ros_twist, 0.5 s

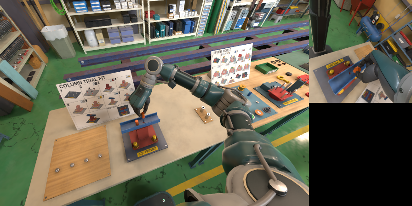R 453 -87 1102, -1 2 -100, -50 86 2, 3, tips 15 33 124, 16 58 125, 7 45 63, -10 43 56, -22 42 51. Base. Head -20 49. Camera 127 -31 1557, 61 -22 -76, -34 -94 0

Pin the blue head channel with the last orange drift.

twist: {linear: {x: 0.000, y: 0.000, z: -0.021}, angular: {x: 0.00, y: 0.00, z: 0.00}}
gripper: {position: 0.000}
thumb: {thumb_x: 0.000, thumb_y: 0.000, thumb_z: 0.000}
index: {index_x: 0.000, index_y: 0.000, index_z: 0.000}
middle: {middle_x: 0.000, middle_y: 0.000, middle_z: 0.000}
ring: {ring_x: 0.000, ring_y: 0.000, ring_z: 0.000}
little: {little_x: 0.000, little_y: 0.000, little_z: 0.000}
cmd_vel: {linear: {x: 0.000, y: 0.000}, angular: {z: 0.000}}
head: {pan: 0.00, tilt: 0.00}
